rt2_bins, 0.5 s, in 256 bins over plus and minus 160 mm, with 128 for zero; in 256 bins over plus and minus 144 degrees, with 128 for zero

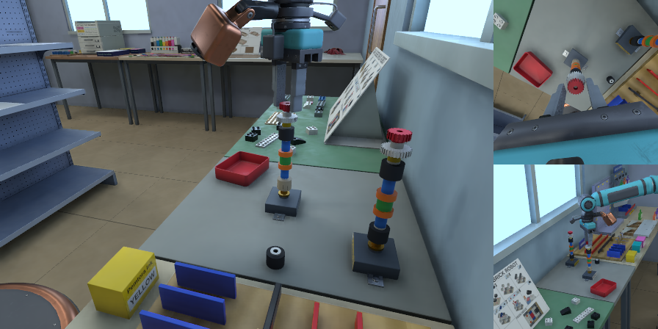R 646 407 222, 0 0 -100, 73 -69 0, 39. Camera 725 -127 351, -26 87 -43, 96 28 -2

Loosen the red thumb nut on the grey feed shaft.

0 129 128 126 128 128 133 164
